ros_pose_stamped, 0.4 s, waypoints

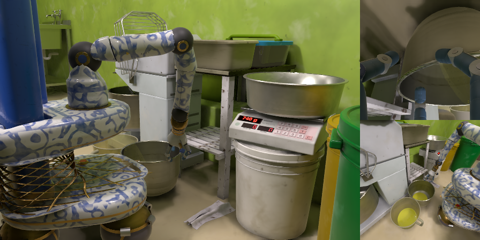R 478 3 225, 20 35 -91, -57 80 19, 63, tips 0 -41 147, 34 12 145, -35 21 146. Camera -414 -1027 769, 64 72 -26, 75 -66 1
pose: {position: {x: 0.4775, y: 0.0029, z: 0.2247}, orientation: {x: -0.281, y: 0.937, z: 0.145, w: 0.148}}
gripper: {position: 0.0626}
thumb: {thumb_x: 0.0000, thumb_y: -0.0409, thumb_z: 0.1468}
index: {index_x: 0.0343, index_y: 0.0117, index_z: 0.1453}
middle: {middle_x: -0.0352, middle_y: 0.0207, middle_z: 0.1463}

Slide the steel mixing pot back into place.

pose: {position: {x: 0.4808, y: 0.0667, z: 0.1547}, orientation: {x: -0.167, y: 0.957, z: 0.152, w: 0.181}}
gripper: {position: 0.0644}
thumb: {thumb_x: 0.0000, thumb_y: -0.0415, thumb_z: 0.1461}
index: {index_x: 0.0274, index_y: 0.0288, index_z: 0.1459}
middle: {middle_x: -0.0353, middle_y: 0.0207, middle_z: 0.1463}
